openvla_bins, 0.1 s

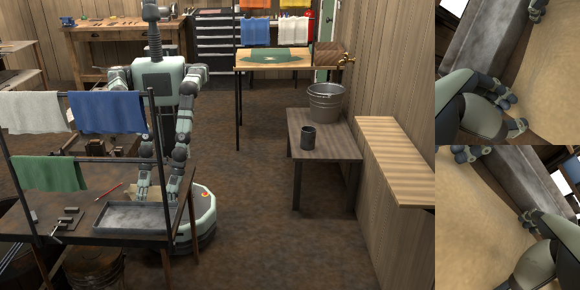R -316 230 1719, 4 87 50, -12 50 -86, 81, tips 13 -31 89, 18 110 89, 4 110 91, -10 111 88. L -190 235 1665, 12 78 61, 40 -60 69, 22, tips 12 -22 105, 18 -55 105, 3 -57 105, -11 -57 102. Base. Camera 1724, -4 -88 -47

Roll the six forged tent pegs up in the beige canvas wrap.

128 127 127 126 128 129 255 128 128 128 128 128 128 128 128 128 128 128 128 128 128 128 128 128 128 77 128 128 128 128 127 128 128 128 128 128 128 128 128 128 128
